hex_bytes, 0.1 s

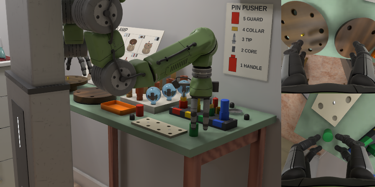R 185 404 1186, 0 100 0, 16 0 99, 38, tips 18 -27 146, 18 27 146, -18 27 146, -18 -26 146. L -283 339 1710, 0 100 0, 77 0 -64, 126, tips 18 74 147, 18 -74 147, -18 -74 147, -18 74 147. Base. Camera 448, 0 25 97, 100 0 0

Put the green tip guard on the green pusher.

8087FC821800800800BB880D8318088007DF8038007E480080081B801800800800800800800000800800800800800800800800800800800800800800800
